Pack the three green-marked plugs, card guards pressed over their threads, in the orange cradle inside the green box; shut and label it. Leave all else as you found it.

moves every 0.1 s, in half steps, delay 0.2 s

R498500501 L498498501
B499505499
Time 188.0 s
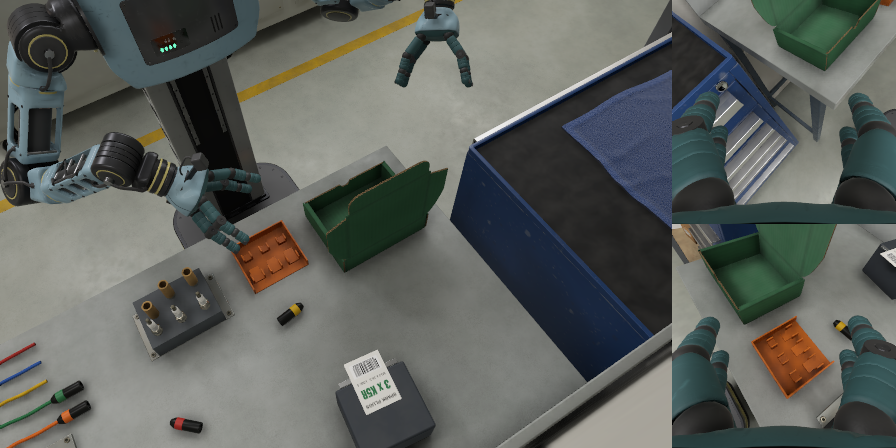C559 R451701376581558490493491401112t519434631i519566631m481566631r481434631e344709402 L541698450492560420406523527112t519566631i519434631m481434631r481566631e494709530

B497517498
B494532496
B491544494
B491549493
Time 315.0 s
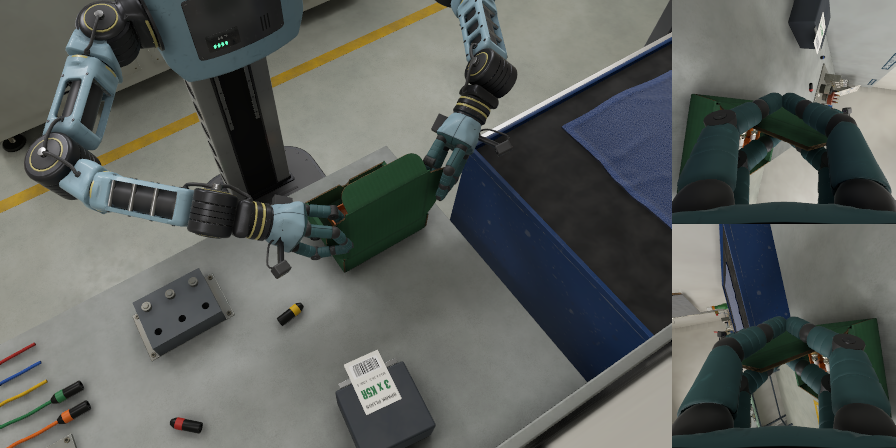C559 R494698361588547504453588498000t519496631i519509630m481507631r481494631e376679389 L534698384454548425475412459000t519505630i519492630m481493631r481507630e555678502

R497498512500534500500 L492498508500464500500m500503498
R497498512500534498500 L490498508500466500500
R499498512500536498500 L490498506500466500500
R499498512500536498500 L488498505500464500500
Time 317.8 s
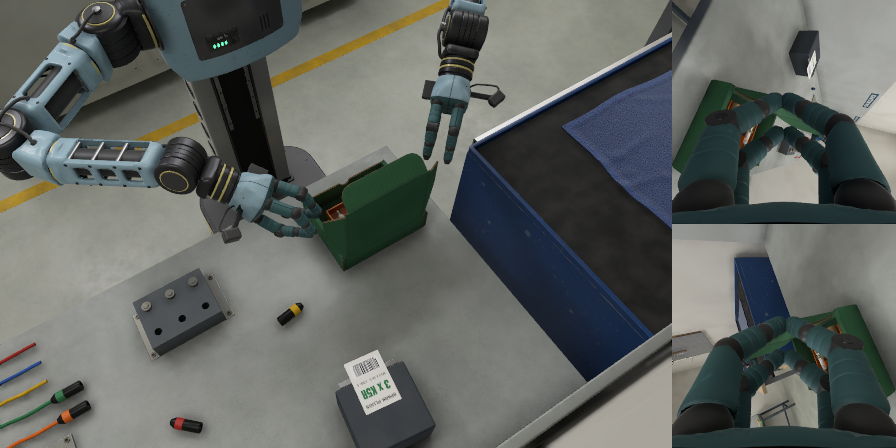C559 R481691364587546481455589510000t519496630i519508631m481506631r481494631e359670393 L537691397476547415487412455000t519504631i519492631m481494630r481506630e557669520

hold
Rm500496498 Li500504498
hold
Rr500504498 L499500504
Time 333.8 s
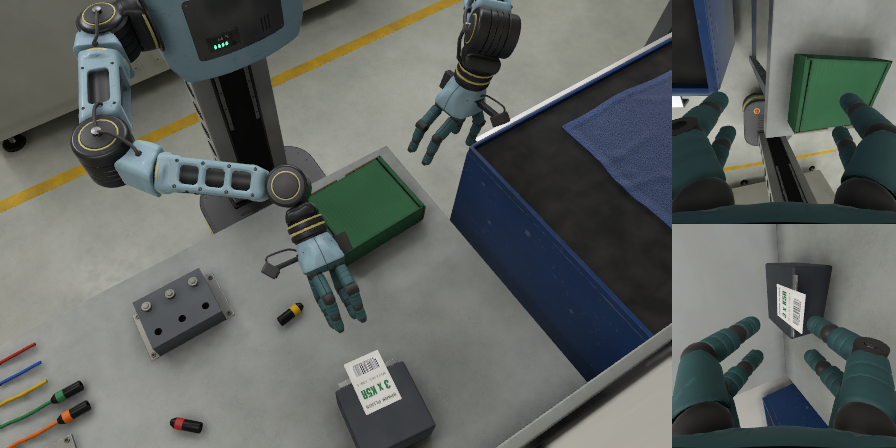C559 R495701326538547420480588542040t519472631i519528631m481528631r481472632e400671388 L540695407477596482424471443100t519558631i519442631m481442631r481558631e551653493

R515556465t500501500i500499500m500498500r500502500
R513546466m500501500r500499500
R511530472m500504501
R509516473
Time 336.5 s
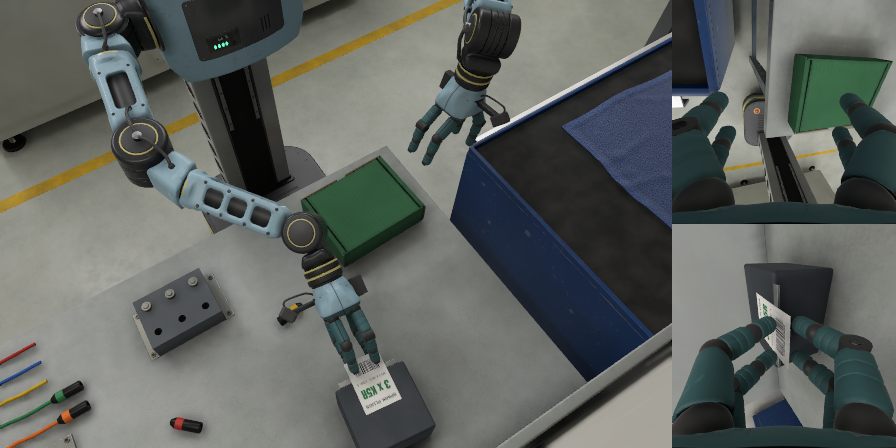C559 R501714313538547420480588542012t519486631i519514631m481514631r481486631e412677392 L540695407477596482424471443100t519558631i519442631m481442631r481558631e551653493

Rt500505500i500495500m500495500r500505500
Rt500505500i500495500m500495500r500505500
Rt500501500i500499500m500499500r500501500
Rt500506496i500491495m500491495r500509495
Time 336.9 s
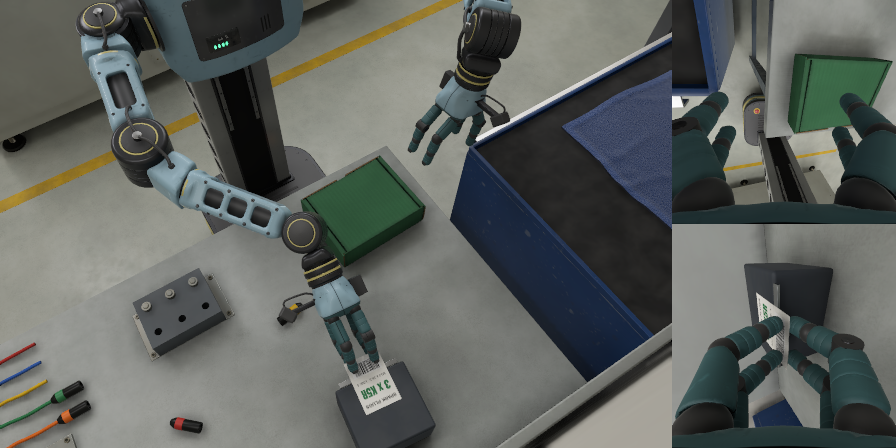C559 R501714313538547420480588542002t519492631i519509631m481509631r481491631e412677392 L540695407477596482424471443100t519558631i519442631m481442631r481558631e551653493

Rt500512493i500482490m500482490r500518490
R497498503t500516491i500477486m500477486r500523486
R497494505t500515492i500480488m500479487r500521487
R494488509m500480489r500521488
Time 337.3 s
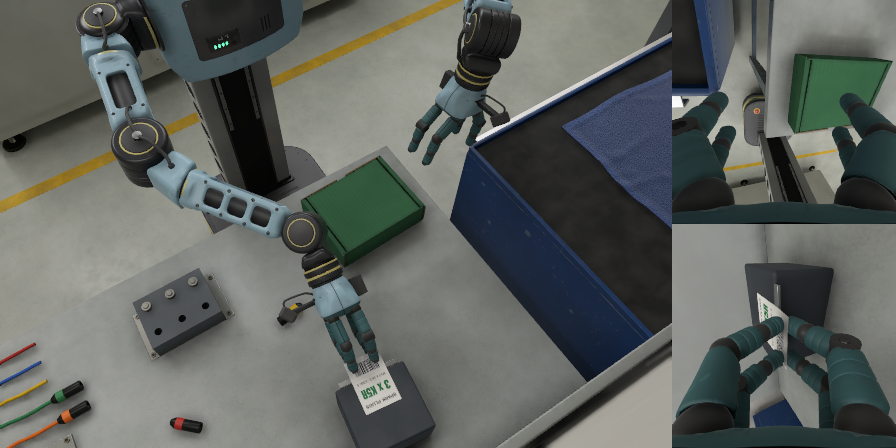C559 R501714313538547420480588542000t519494630i519506630m481506630r481493630e412677392 L540695407476596482424471443100t519558631i519442631m481442631r481558631e551653493

R493480513
R491470518e489480493 L497498503
R487456526
R486446530
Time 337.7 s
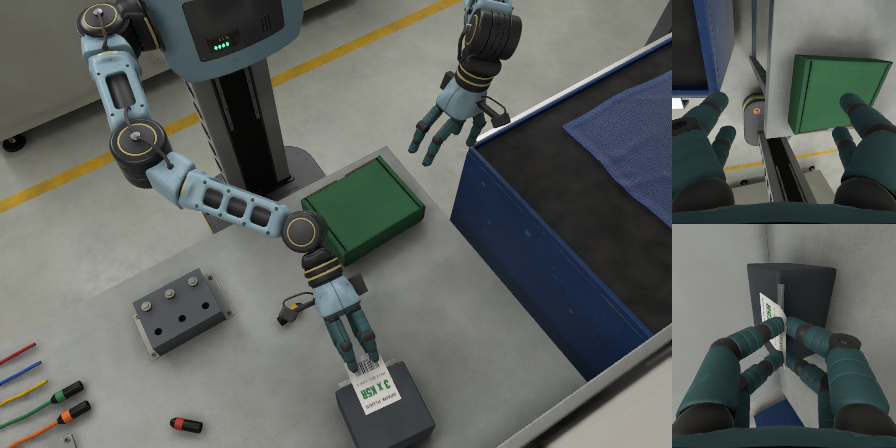C559 R501713313538547420480588542000t519494630i519505630m481505630r481494630e411676392 L541696406476596483424471443100t519558631i519442631m481442631r481558631e551653493

R488450547501498502500
R493458568
R498472597503496503500
R500484615505494503500
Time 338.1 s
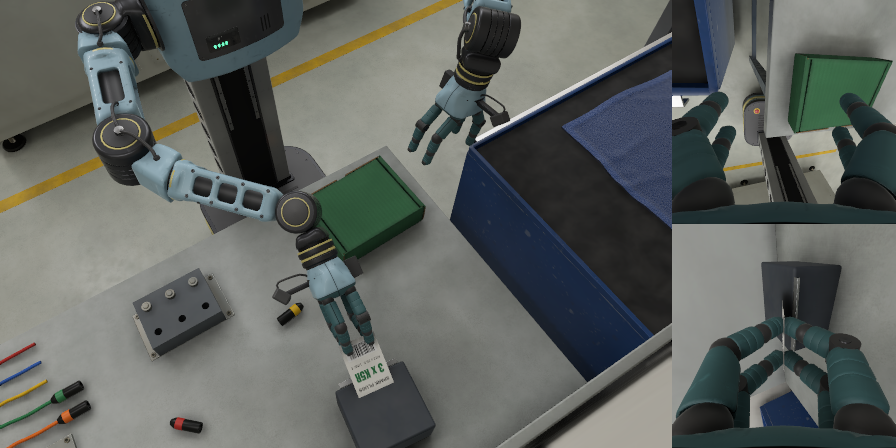C559 R499706318538547420480588542000t519494630i519505629m481505630r481494630e406672390 L540695407477596482423471443100t519558631i519442631m481442631r481558631e551653493

R501494626507492504500
R503498629507492504500
R503498629507492504500i500482490e499490498
R504498631507492504500
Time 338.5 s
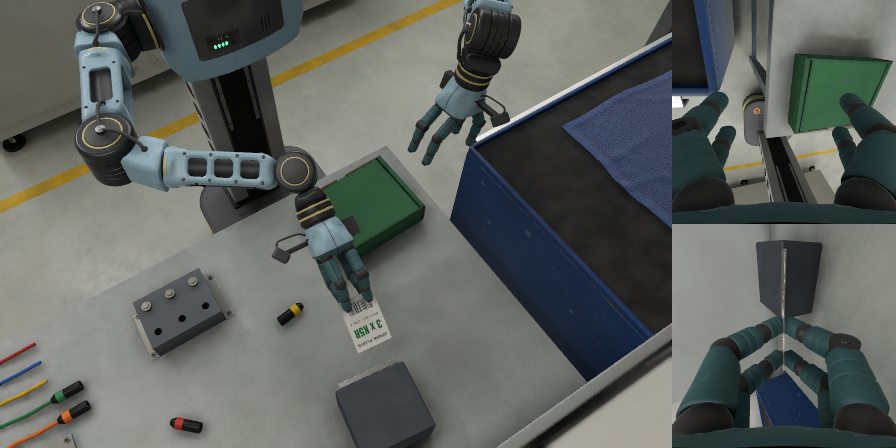C559 R499701337540549423477587543000t519494630i519505629m481505630r481494630e401670388 L540695407476596482424471443100t519558631i519442631m481442631r481558631e551653493

R504498631507492504500
R504500631507492504500
R504500631507492504500
R504500631507492504500 L496502499
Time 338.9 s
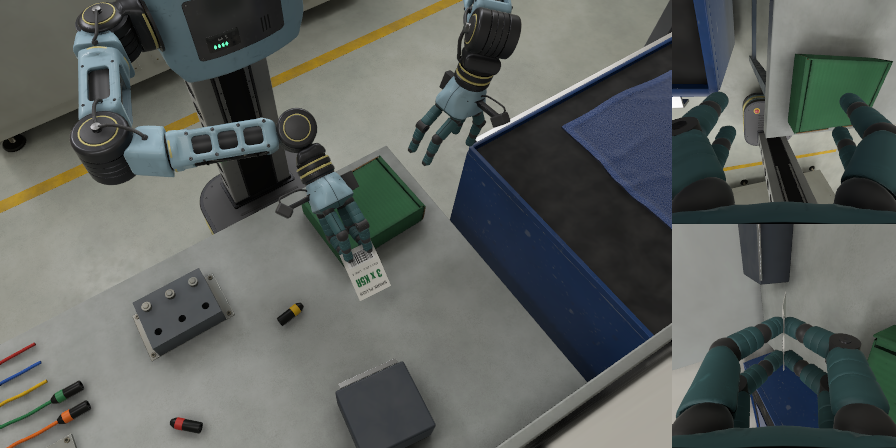C559 R500701358543553427473585546000t519494630i519505629m481505630r481494630e400668388 L540695407476596483424471443100t519558631i519442631m481442631r481558631e551654493

R504500631505492503500e541496510 L482518491
R503502627505492503500e542494513 L466536481
R502514599505494503500 L453550474
R502528566 L448556470
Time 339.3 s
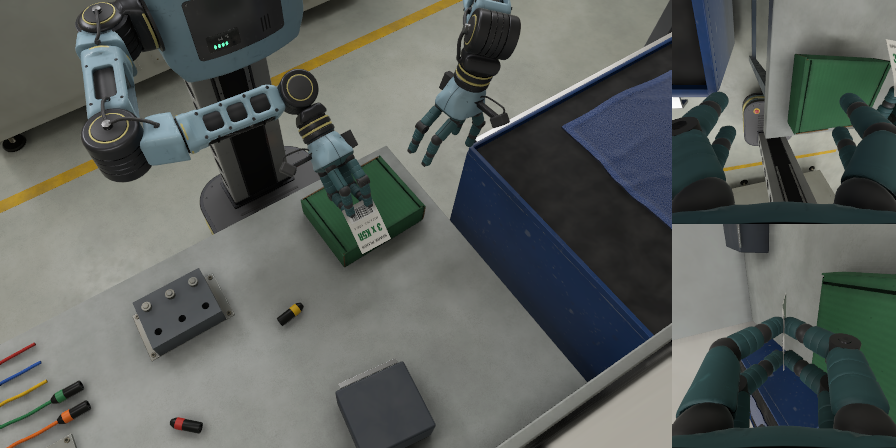C559 R501701380545556431469583547000t519494630i519505629m481505630r481494630e405668389 L540696406476596482424471443100t519558631i519442631m481442631r481558631e551654492

R500526533 L448556468
R499516514502498500500 L450554471
L464538481
hold
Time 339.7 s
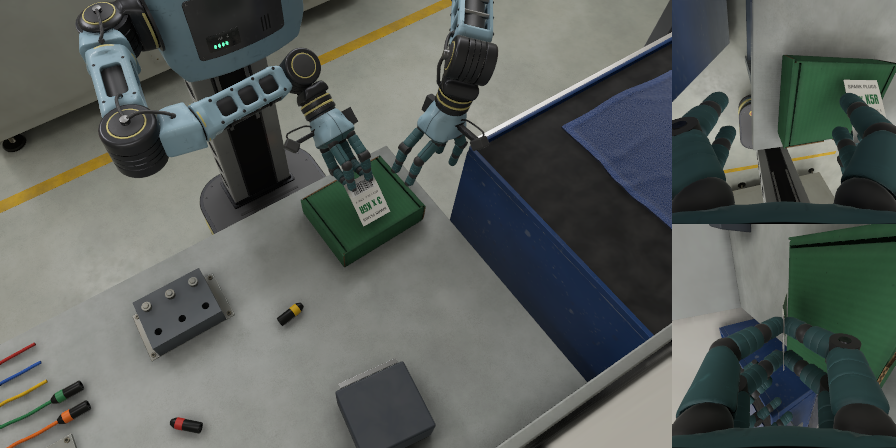C559 R501705394546558433467581548000t519494630i519505629m481505630r481494630e411669391 L532706401477596483423471443100t519558631i519442631m481442631r481558631e550656487

hold
hold
Ri500482491m500481489r500522487
hold
